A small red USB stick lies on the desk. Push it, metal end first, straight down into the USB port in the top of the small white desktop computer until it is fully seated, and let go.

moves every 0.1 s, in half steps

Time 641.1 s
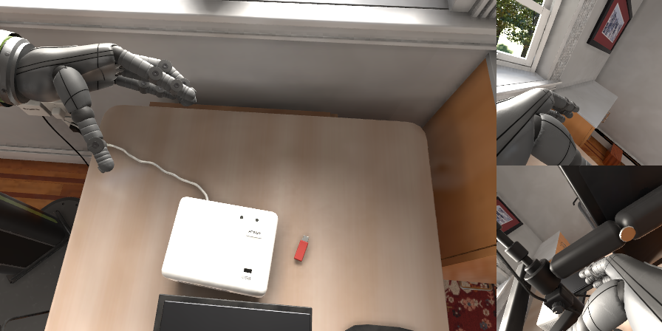C568 R380592194540529587588515454081t513490603i518589604m503590605r489590602l476588586e287629157 L475572289568537436432498427080t513510603i518411604m503411605r489410602l476412586e399576365

R498498501 L498498501
Lm500501500
Li498500500m500516499r500509501l500502501
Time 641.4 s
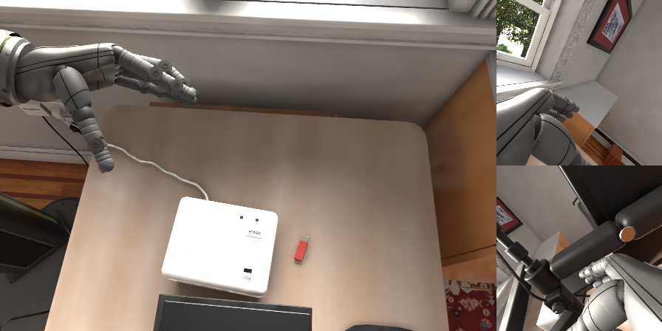C568 R380592194540529587588515454081t513490603i518589604m503590605r489590602l476588586e287629157 L475572289568537436432498427080t513510603i518411604m503411605r489410602l476412586e400576365

R498500501 Li497500500m500537488r500536496l502520506
Li496500500m501547468r502554473l505545497
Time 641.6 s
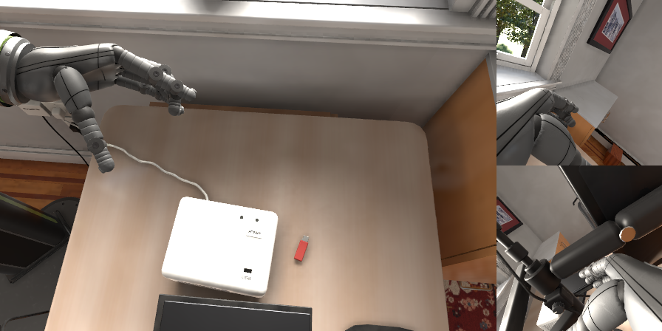C568 R380592194540529587588515454081t513490603i518589604m503590605r489590602l476588586e287629157 L475572289568537436432498427073t513510603i515411604m503438599r489434602l478425591e400576365

Li497500500m502535463r502544457l506551473
Lr502520462l503532461
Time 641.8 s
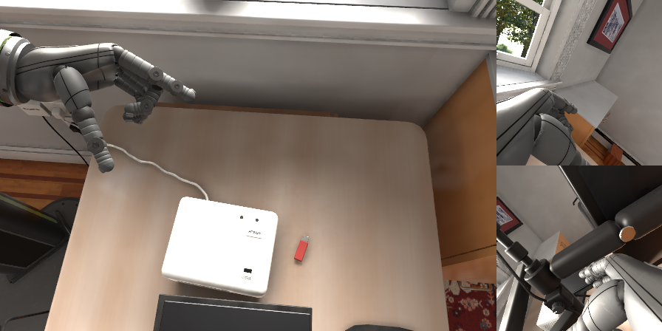C568 R380592194540529587588515454081t513490603i518589604m503590605r489590602l476588586e287629157 L475572289568537436432498427061t513510603i514411604m505462572r491466569l482465573e400576365

Ll502510471
Lm500501494l501501488
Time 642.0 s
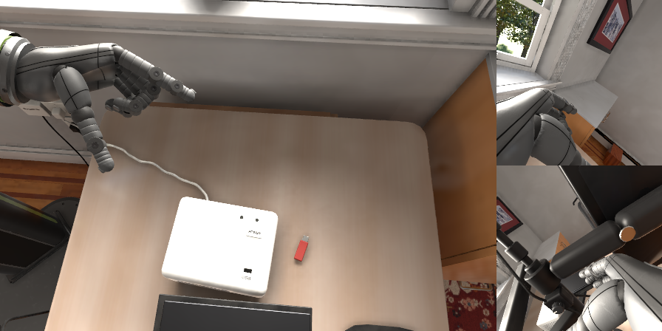C568 R380592194540529587588515454081t513490603i518589604m503590605r489590602l476588586e287629157 L475572289568537436432498427060t513511603i513411604m505464566r491467559l482467554e400576365

Lr500499496l501500495
L503508501503504501500t500494501i500505501m500500497
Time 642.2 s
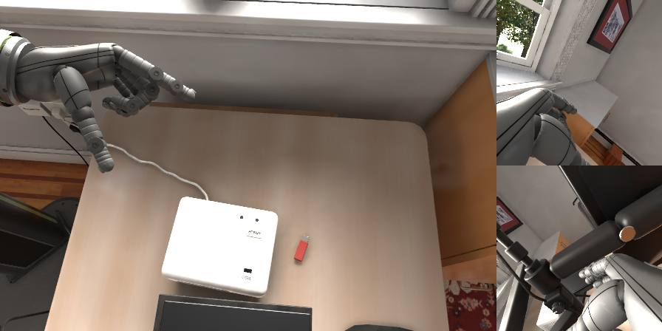C568 R380592194540528587588515454081t513490603i518589604m503590605r489590602l476588586e287629157 L475572289568537436432498427060t513510603i513411604m505464563r491466557l482468552e400576365

L513524499507510501500t500489501i500511501
L529546498513520502500t500488501i500512501r500500499l500500499
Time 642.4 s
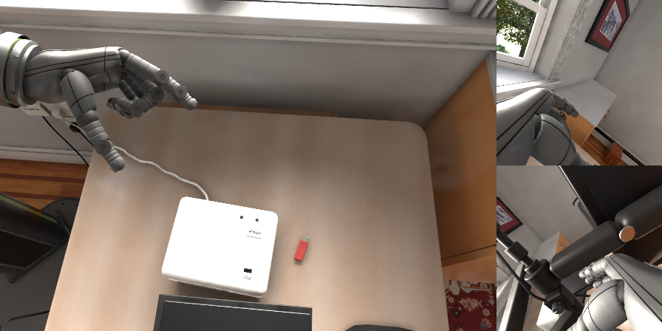C568 R380592194540528587588515454081t513490603i518589604m503590605r489590602l476588586e287629157 L477575289566539435430500429048t513503604i513420605m505464563r491466556l482467551e400577366

L545566498518530504500t500487500i500513500
L555582496524536505500t500488500i500513500
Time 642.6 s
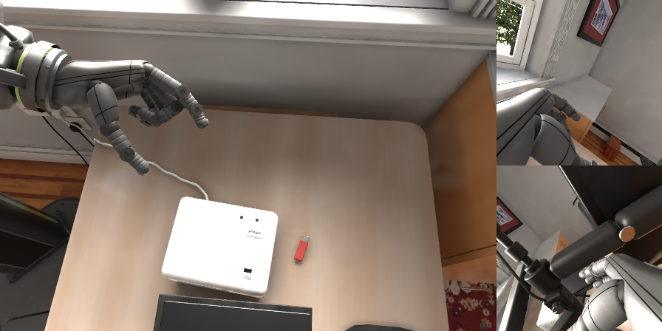C568 R380592194540528587588515454081t513490603i518589604m503590605r489590602l476588586e287629157 L481580288559543432424502435037t513495605i513427605m505464563r492466556l482467550e400579366

L560590496526538506500t500487500i500513500
L562594495528538505500t500497500i500502500
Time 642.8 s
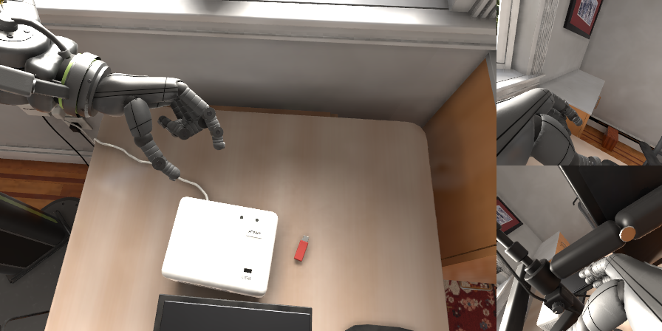C568 R380592195540529587588515454081t513490603i518589604m503590605r489590602l476588586e287629157 L486588288551549429417506444026t513488605i513435605m505464563r492466555l482467550e402582367

L562594495528540505500t500494500i500505500m500500499r500500499l500500499
L563596494528540505500t500501500i500502500r501500500l500499500
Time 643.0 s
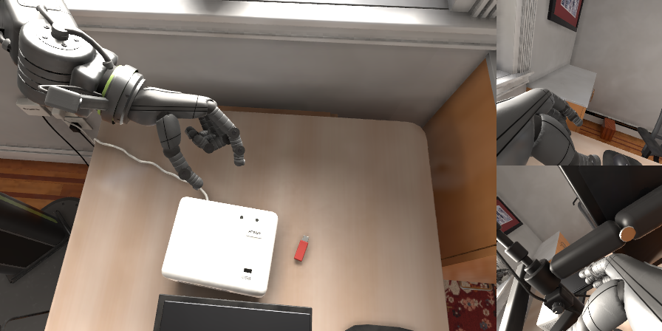C568 R380592194540529587588515454081t513490603i518589604m503590605r489590602l476588586e287629157 L491596287542556428411508455024t513487605i513436605m505464562r492466555l482467550e404583367

L566598495526540506500t500497500i500505500r500500501l500499500
L570602495525538507500t500496500i499503500r500500501l500500501
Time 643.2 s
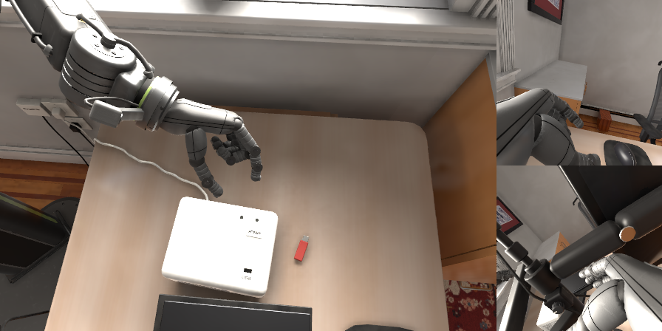C568 R380592194540529587588515454081t513490603i518589604m503590605r489590602l476588586e287629157 L496605287532562428406510466023t513486605i513438605m505464562r492466556l482467550e407583365

L574606493525536507500m500500501
L577610493525536507500t500495499i500505499m500500501r500500499l500501500
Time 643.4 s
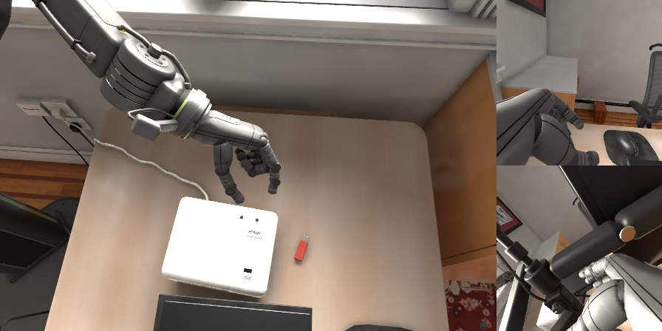C568 R380592195540529587588515454081t513490603i518589604m503590605r489590602l476588586e287629157 L502614286523567430403509477019t513483605i512439605m505464562r492466556l482467551e412584363

L578612493525536507500t500490498i501511498m500500498r500500498l500500498
L580612492523536508500t500499500i500499500m500499500r500500499l500500499
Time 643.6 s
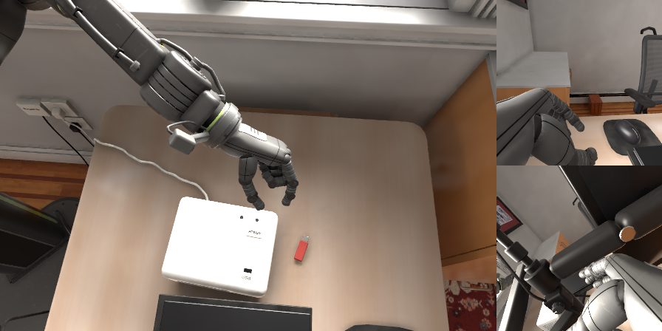C568 R380592194540529587588515454081t513490603i518589604m503590605r489590602l476588586e287629157 L508623285514573433401508488011t513478604i513445604m505464561r492466555l482467549e418586360

L582612491523534508500m500500501
L576614489522534506500r500500501
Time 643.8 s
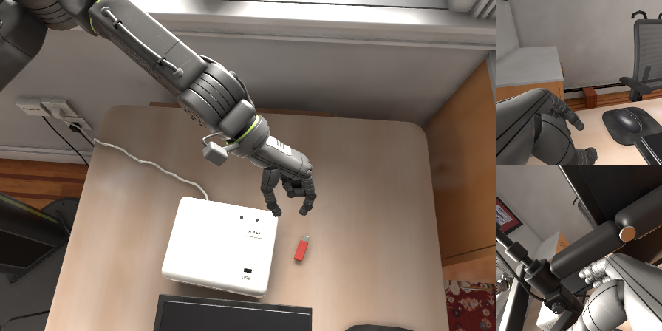C568 R380592195540529587588515454081t513490603i518589604m503590605r489590602l476588586e287629157 L515633285506577436400506498016t513480604i513440605m505464562r492466555l482467549e426592356

L571616488522534506500i500498500
L559620490521534504500t500501500
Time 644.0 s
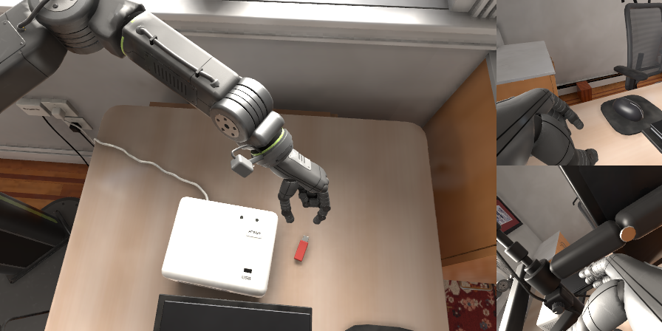C568 R380592195540529587588515454081t513490603i518589604m503590605r489590602l476588586e287629157 L521642284498581441400504508017t513481604i513439605m505464563r492466555l482467549e432599351

L545622491520532503500
L531628494521528500500
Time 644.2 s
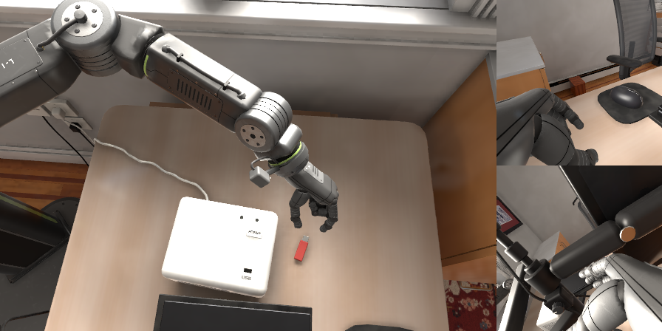C568 R380592194540529587588515454081t513490603i518589604m503590605r489590602l476588586e287629157 L525653283492584446402502518017t513481604i513439605m505464563r492466555l482467550e437606346

L518632495520526498500
L508636498519524496500
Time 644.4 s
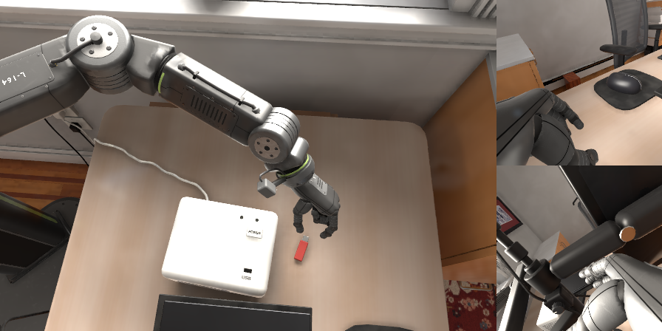C568 R380592194540529587588515454081t513490603i518589604m503590605r489590602l476588586e287629157 L526664283488587451403501525017t513482604i513439605m505464563r492466555l482467550e441612341

L502638499519522496500
L500624500516520496500
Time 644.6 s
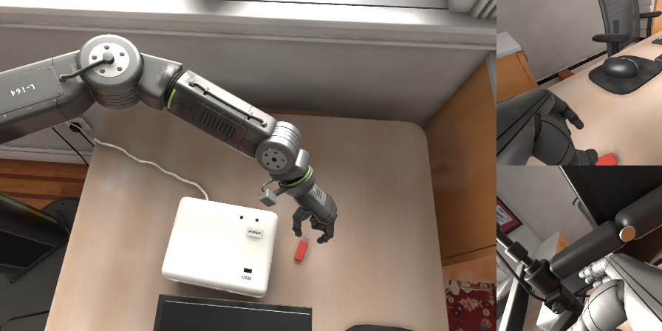C568 R380592195540529587588515454081t513490603i518589604m503590605r489590602l476588586e287629157 L526675283486589456405501532017t513482604i513439605m505464563r492466555l482467550e443617337

L497602499514516497500
L497570499510512497500
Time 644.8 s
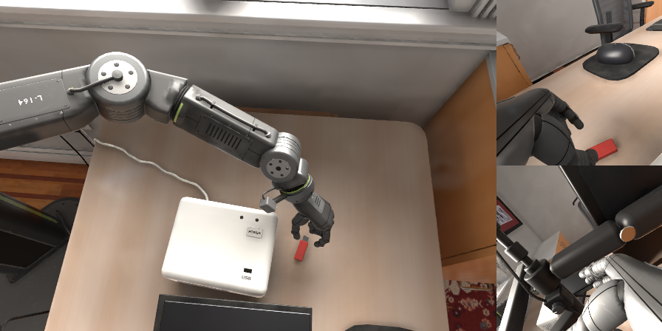C568 R380592195540529587588515454081t513490603i518589604m503590605r489590602l476588586e287629157 L526684283485590460407500536017t513482604i513439605m505464563r492466555l482467550e444622333

hold
hold
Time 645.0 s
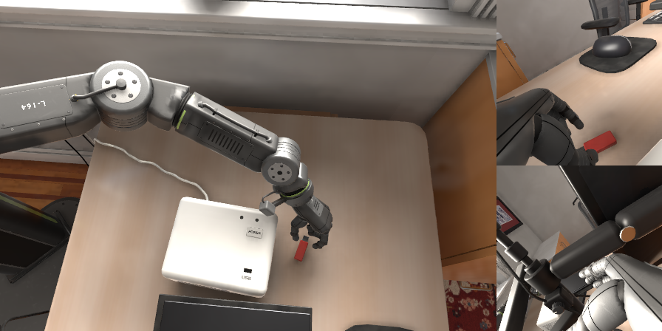C568 R380592195540529587588515454081t513490603i518589604m503590605r489590602l476588586e287629157 L526687283485591462408500538017t513482604i513439605m505464563r492466555l482467550e444625331

hold
hold
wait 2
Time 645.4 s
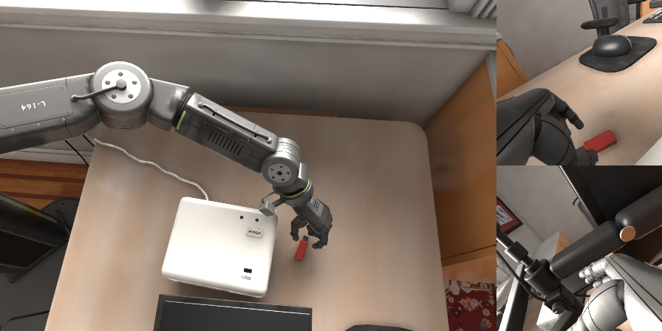C568 R380592195540529587588515454081t513490603i518589604m503590605r489590602l476588586e287629157 L526687283485591462408500538017t513482604i513439605m505464563r492466555l482467550e445625331

hold
L496494500
hold
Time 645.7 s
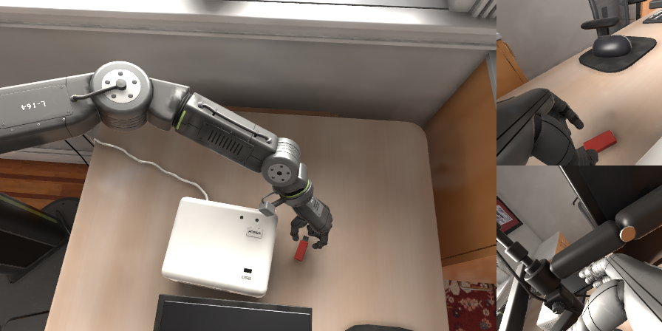C568 R380592195540529587588515454081t513490603i518589604m503590605r489590602l476588586e287629157 L526687283485591462408500538017t513482604i513439605m505464563r492466555l482467550e444625331

hold
hold
L498498501
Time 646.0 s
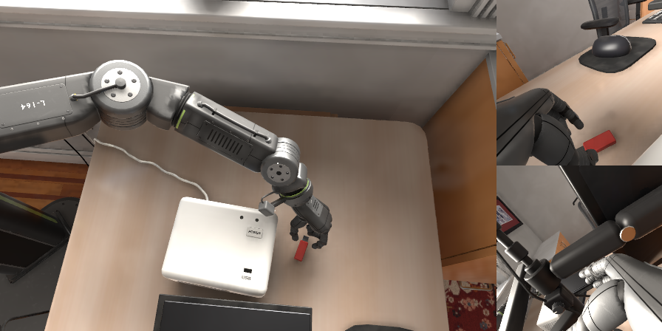C568 R380592195540529587588515454081t513490603i518589604m503590605r489590602l476588586e287629157 L526687283485591462408500538017t513482604i513439605m505464563r492466555l482467550e444624331

L497506499
L496512497
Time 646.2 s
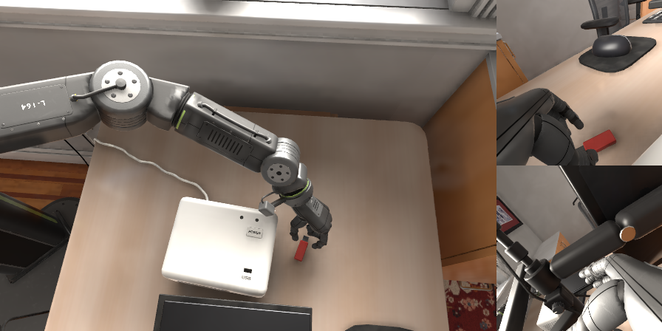C568 R380592195540529587588515454081t513490603i518589604m503590605r489590602l476588586e287629157 L526687283485591462408500538017t513482604i513439605m505464563r492466555l482467550e444625331

L496518497
L495520496
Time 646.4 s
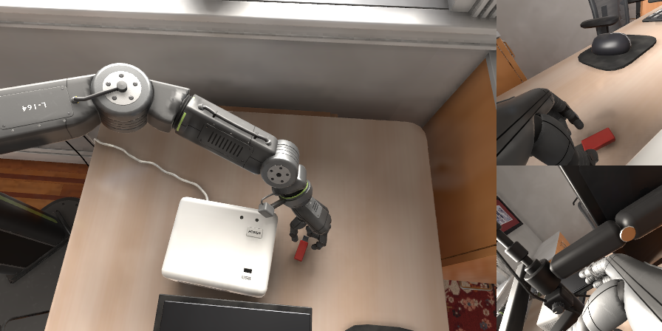C568 R380592195540529587588515454081t513490603i518589604m503590605r489590602l476588586e287629157 L526689283485591462408500538017t513482604i513439605m505464563r492466555l482467550e444625331

L495522496
L494520497
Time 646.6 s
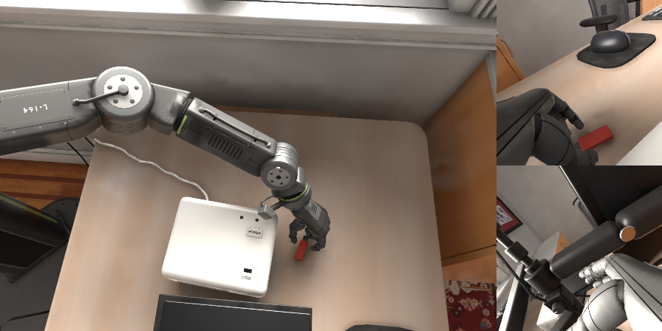C568 R380592195540529587588515454081t513490603i518589604m503590605r489590602l476588586e287629157 L526691282485591462408500538017t513482604i513439605m505464563r492466555l482467550e444627330

L495514498
hold
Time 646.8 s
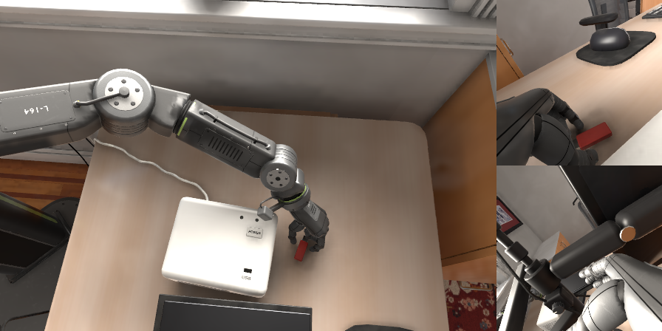C568 R380592195540529587588515454081t513490603i518589604m503590605r489590602l476588586e287629157 L526692282485591462407500538017t513482604i513439605m505464563r492466555l482467550e444627329

hold
L497500499
hold
Lt500501500
Lt500496500i500504500
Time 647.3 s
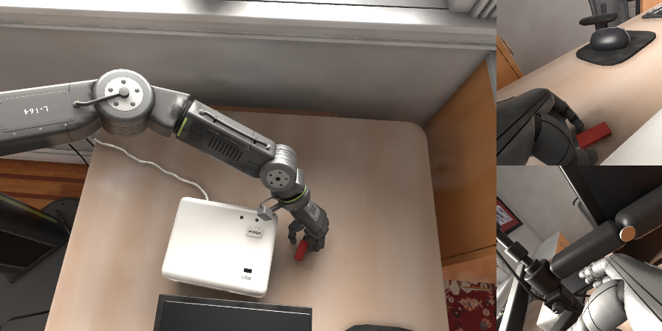C568 R380592195540529587588515454081t513490603i518589604m503590605r489590602l476588586e287629157 L526692282485591462407500538017t513481604i513439605m505464563r492466555l482467550e444628329

hold
hold
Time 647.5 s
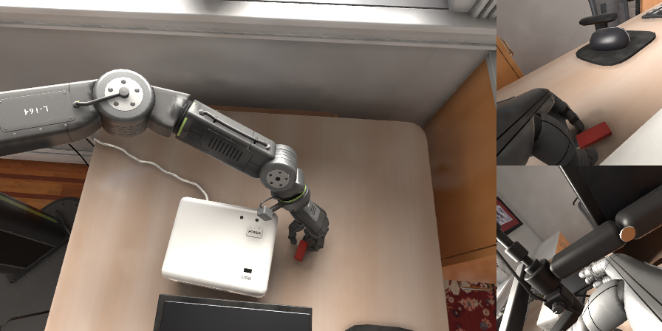C568 R380592195540529587588515454081t513490603i518589604m503590605r489590602l476588586e287629157 L526692282485591462407500538014t513480604i513442605m505464563r492466555l482467550e444628329

Lt500496500i500504500
Lt499496500
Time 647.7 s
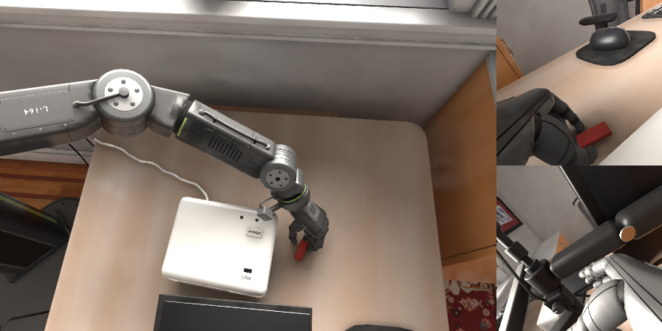C568 R380592195540529587588515454081t513490603i518589604m503590605r489590602l476588586e287629157 L525692282485591462407500538012t513479604i513443605m505464563r492466555l482467550e444628329

Lt499496500i500504500
Lt499495500i500504500
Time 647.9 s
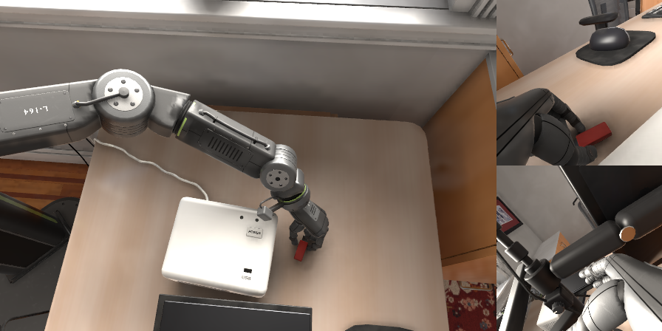C568 R380592195540529587588515454081t513490603i518589604m503590605r489590602l476588586e287629157 L525692282485591462407500538010t513477605i513446605m505464563r492466555l482467550e444628329

Lt499495500i500504500
Lt499494500i500504500
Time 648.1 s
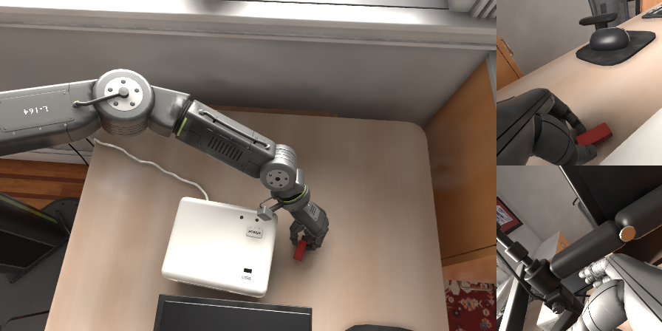C568 R380592195540529587588515454081t513490603i518589604m503590605r489590602l476588586e287629157 L525692282485591462407500538008t514476605i513448605m505464563r492466555l482467550e444628329

Lt499496499i500502499
Lt500492497i501506498m500500498r500500499
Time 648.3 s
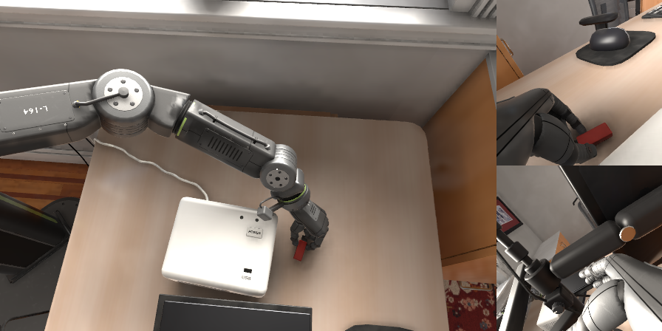C568 R380592195540529587588515454081t513490603i518589604m503590605r489590602l476588586e287629157 L525692282485591462407500538007t514476605i513448605m505464563r492466555l482467550e444628329

Lt500487495i502510496m500500497r500500497l501500498
Li502511497
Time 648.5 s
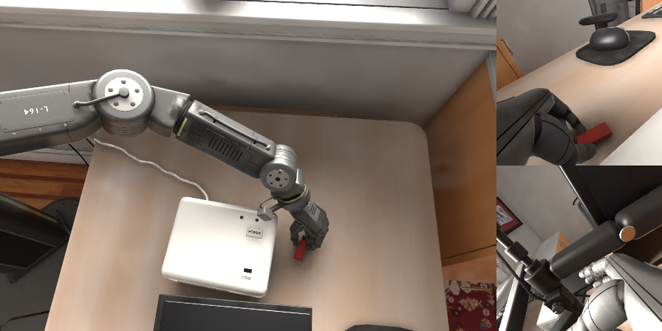C568 R380592194540529587588515454081t513490603i518589604m503590605r489590602l476588586e287629157 L526692282485591462407500538006t514474604i513448605m505464561r492466554l482467549e444628329

Li502511496m500500497
Lm500500497r500500498l501500498
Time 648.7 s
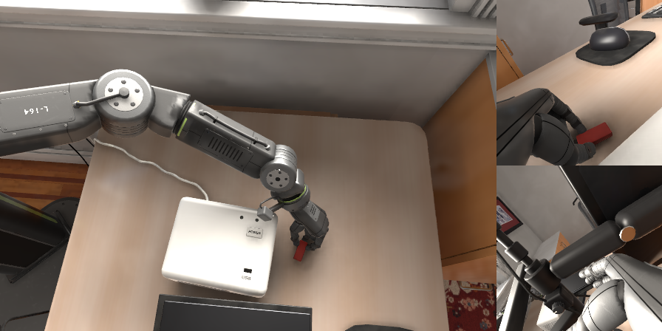C568 R380592195540529587588515454081t513490603i518589604m503590605r489590602l476588586e287629157 L526692282485591462407500538005t514474604i514448605m505464559r492466553l482467548e444628329

Lt500489497r500500498
Lt499492498i500507498m500500497r500500498l500500498
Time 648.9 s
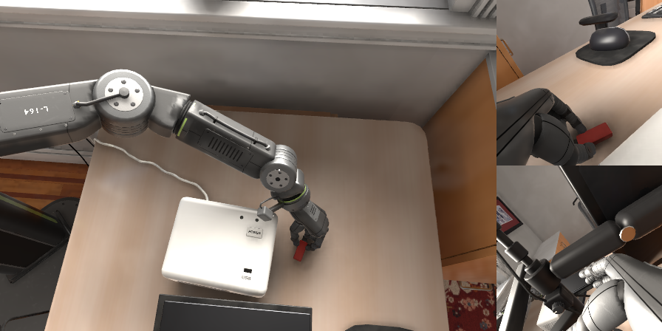C568 R380592195540529587588515454081t513490603i518589604m503590605r489590602l476588586e287629157 L526692282485591462407500538005t514474604i514448605m505464558r492467551l483467546e444628329

Lt500491498i501509498r500500498l500500498
Lt500492498i501508498m500500497r500500498
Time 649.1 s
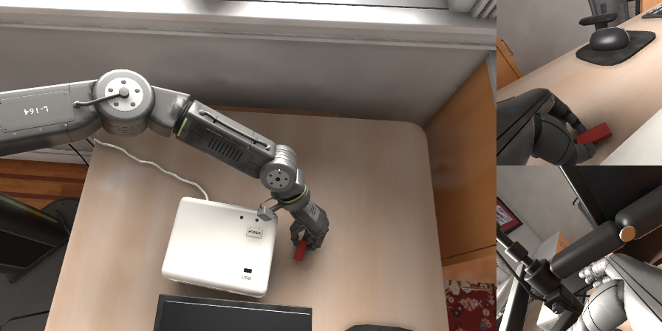C568 R380592195540529587588515454081t513490603i518589604m503590605r489590602l476588586e287629157 L526692282485591462407500538006t514474604i513448605m505463556r492467550l482467545e444628329

Lt500491498i501509497r500500498l500499498
L498494505t500490497i501511496m500500498r500499498
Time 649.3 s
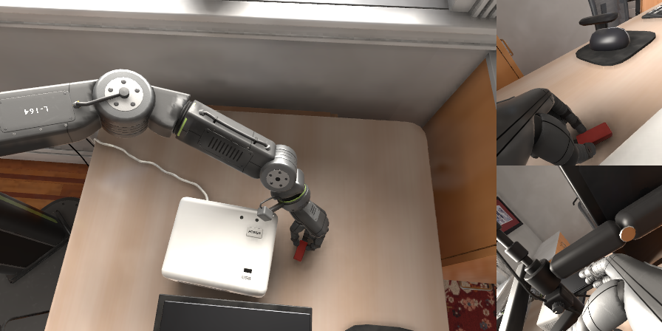C568 R380592195540529587588515454081t513490603i518589604m503590605r489590602l476588586e287629157 L526692282485591462407500538006t514474604i513448605m505463554r492467549l482467544e444628329

L502488515t500489497m500499498
L503482533t500490497i501509497l500499499
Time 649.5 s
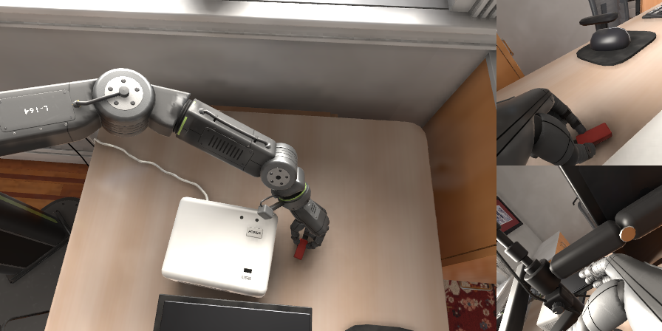C568 R380592194540529587588515454081t513490603i518589604m503590605r489590602l476588586e287629157 L526692284485591462408500538006t513474604i513449605m505463553r492466548l482466543e444627329

L502478552500502500500t500494499i501506499r499499499
L497480573500504500500t500495499i501505499m500500501r499499500l500499500
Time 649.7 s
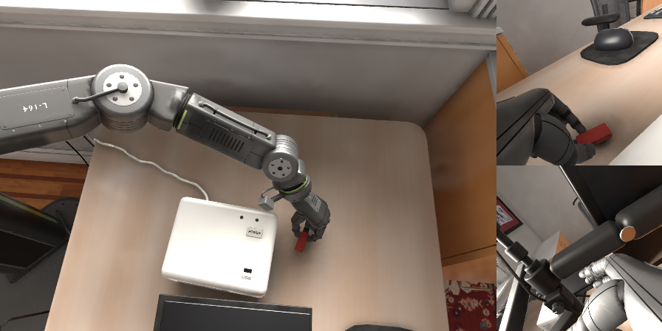C568 R380592195540529587588515454081t513490603i518589604m503590605r489590602l476588586e287629157 L526690288484591462408500538007t513474604i513448605m505463553r492465548l482465543e444626331

L492484592500506500500m500500502r500499501l500500501
L489488603500506500500m500500503l500501502
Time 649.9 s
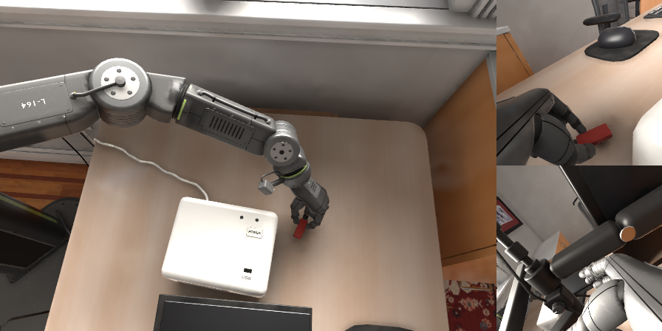C568 R380592195540529587588515454081t513490603i518589604m503590605r489590602l476588586e287629157 L526689296484591463408500540007t513475605i513448606m505463554r492465548l482465544e443626333

L485490607500506500500r500500502
L477494605500508500500
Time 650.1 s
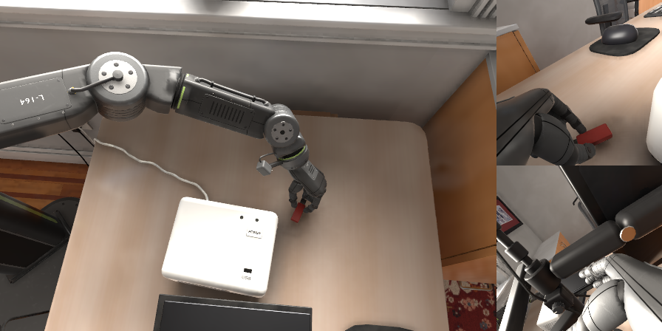C568 R380592195540529587588515454081t513490603i518589604m503590605r489590602l476588586e287629157 L525689304483591463409500542007t513475605i513448606m505463555r492465549l482466545e442625335

L466498602500510500500
L455504595500512500500t501495499
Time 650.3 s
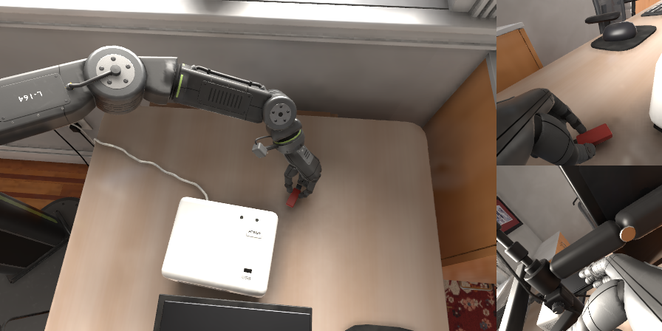C568 R380592195540529587588515454081t513490603i518589604m503590605r489590602l476588586e287629157 L522689313482591463410500544007t513475605i513448606m505463556r492465550l482466545e441624338

L444506589500512500500t501493498i501507497
L443508574500512500500t501492498i501509497m500500499r500500499l500499499
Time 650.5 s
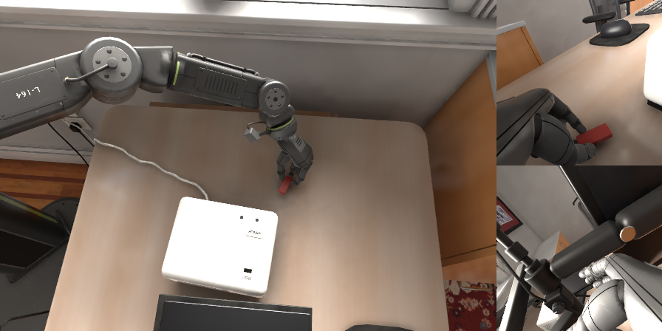C568 R380592195540529587588515454081t513490603i518589604m503590605r489590602l476588586e287629157 L517690320481591464412501547007t513475605i513448605m505463556r492465550l482466545e439622341

L450510558t501490497i501509497m500500498r500499498
L461510540501506502500t501489497i501510497
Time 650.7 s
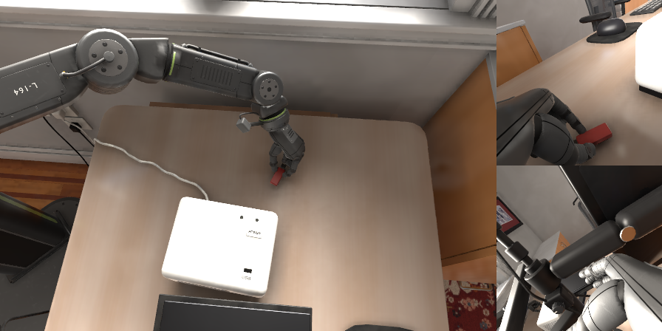C568 R380592195540529587588515454081t513490603i518589604m503590605r489590602l476588586e287629157 L514691324480591464413501549006t513474604i513448605m505463554r492464548l481465544e437620344

L471512530t501491497i501509497m500500498r500499498l500499499
L479510519t501495499i501505499m500500499r500500499
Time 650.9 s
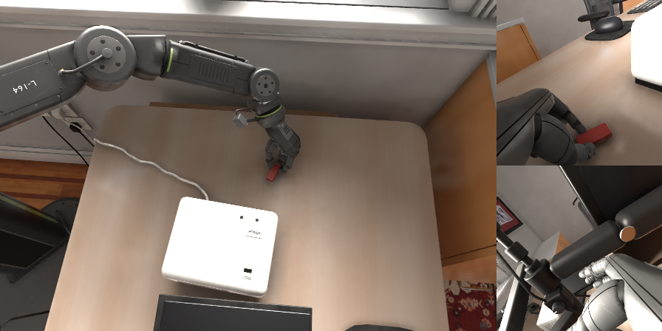C568 R380592195540529587588515454081t513490603i518589604m503590605r489590602l476588586e287629157 L512692327480591465413500550006t513474604i513448605m505463553r492464548l481465544e436620346

Lt501496499m500500501r500500501l501500500
L493502504m500500502l501501501
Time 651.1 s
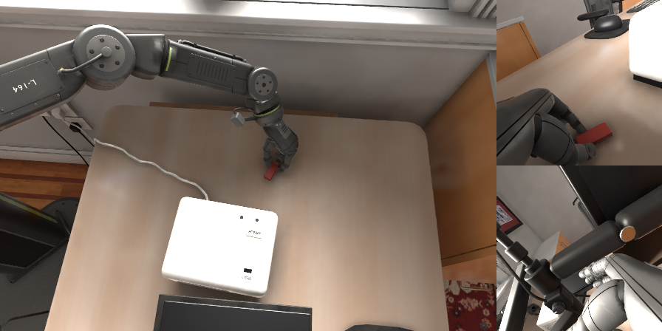C568 R380592195540529587588515454081t513490603i518589604m503590605r489590602l476588586e287629157 L511692328479591465413500550007t514475604i513448605m506463554r492464548l482465544e436620347

Lt500495499r500501502
Lm500500502l500501501
